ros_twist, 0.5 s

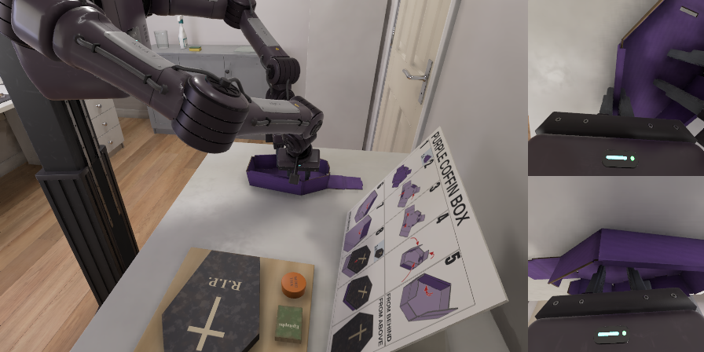R 509 33 818, 9 48 -87, -99 17 -1, 38. L 457 114 824, 0 -1 -100, 3 -100 1, 9. Base. Camera 388 -748 1320, 2 84 -54, 100 -3 -2

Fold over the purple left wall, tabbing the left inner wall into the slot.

right_twist: {linear: {x: 0.000, y: 0.000, z: 0.000}, angular: {x: 0.00, y: 0.00, z: 0.00}}
right_gripper: {position: 0.038}
left_twist: {linear: {x: -0.001, y: -0.001, z: -0.010}, angular: {x: 0.00, y: 0.00, z: 0.00}}
left_gripper: {position: 0.007}
cmd_vel: {linear: {x: 0.000, y: 0.000}, angular: {z: 0.000}}
